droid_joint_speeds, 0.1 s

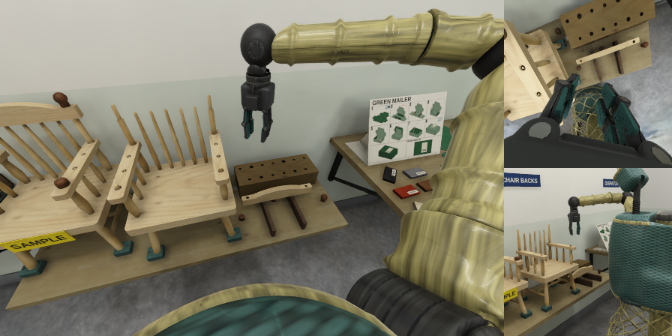R joints 139 56 57 120 117 86 -79, 594 -258 451, 0 0 -100, -72 -70 0, 41. Torso joints 545. Base. Head -24 43. Camera 126 -35 779, 67 -29 -68, -40 -92 0

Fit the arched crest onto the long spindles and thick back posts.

[-0.11, 0.20, -0.27, -0.01, -0.25, -0.18, 0.53, 0.63, 0.001, 0.000, 0.000, 0.00, 0.00, 0.00]
